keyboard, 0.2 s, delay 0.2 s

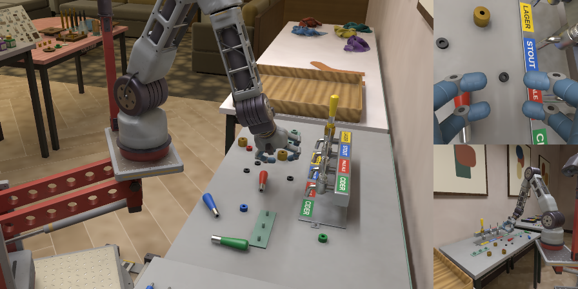R 210 602 1140, 43 77 48, 90 -31 -30, 36, tips 18 -26 131, 18 26 131, -18 26 131, -18 -25 131. Base. Camera 700, 1 45 89, 100 -2 0

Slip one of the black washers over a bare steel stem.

> a6 f8 w18 k9 q14 x1
